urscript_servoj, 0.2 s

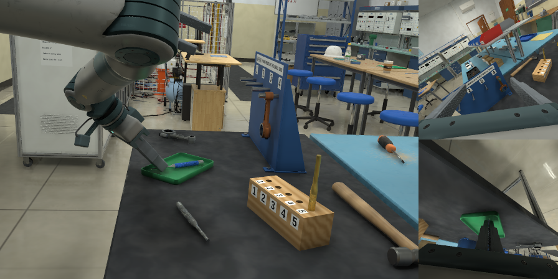R joints 85 -4 -118 110 -151 72 -74, 529 193 25, 59 34 -74, -50 87 0, 3. L joints 53 79 -52 138 27 -48 -137, 620 335 317, 92 -24 -31, -34 -88 -34, 128. Torso joints 698. Camera 524 -754 374, 12 95 -28, 99 -11 6
servoj([1.4855, -0.0758, -2.0635, 1.9168, -2.6340, 1.2518, -1.2869]) # right
rq_move(249) # right
servoj([0.9286, 1.3842, -0.9114, 2.4126, 0.4704, -0.8339, -2.3824]) # left
rq_move(0) # left
set_torso([0.698])

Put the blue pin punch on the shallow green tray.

servoj([1.4854, -0.0765, -2.0653, 1.9203, -2.6419, 1.2587, -1.2835]) # right
rq_move(219) # right
